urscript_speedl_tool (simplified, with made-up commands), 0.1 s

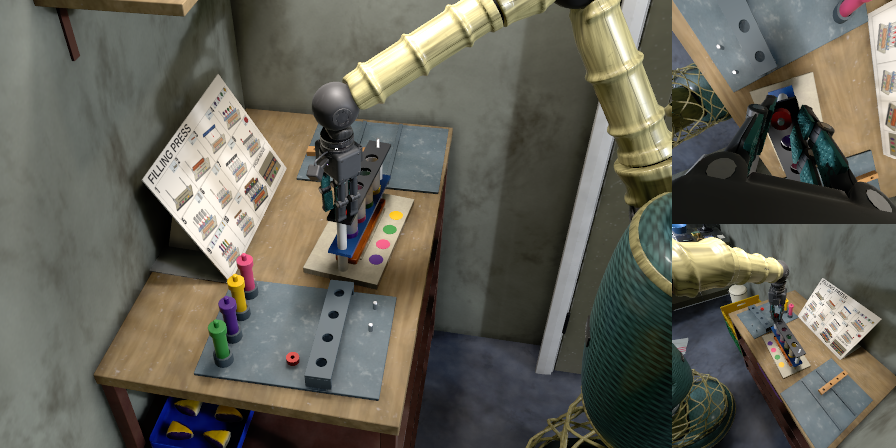R -23 943 1133, 0 100 0, -59 1 81, 30. Camera 1140, -2 66 75, 100 3 0

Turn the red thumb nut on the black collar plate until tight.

speedl(in_tool([0.059, -0.025, -0.004, 0.00, -0.05, -0.19]), a=5)
rq_move(186)
